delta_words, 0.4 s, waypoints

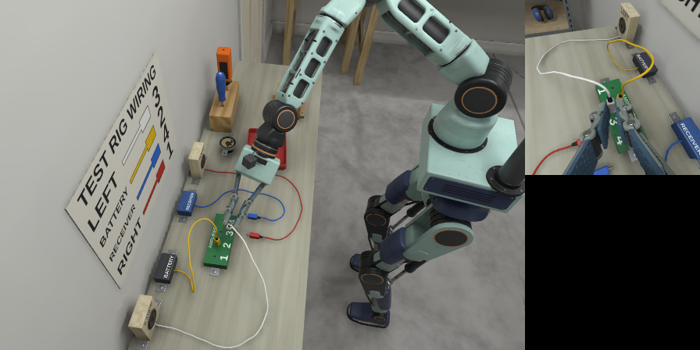R -58 807 513, -40 73 -56, -92 -27 29, 12. Camera 902, 2 78 63, 100 -2 0

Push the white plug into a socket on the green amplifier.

R left 19 down 15 away 18 tipnear 16 cw 14 tipright 5 close 12
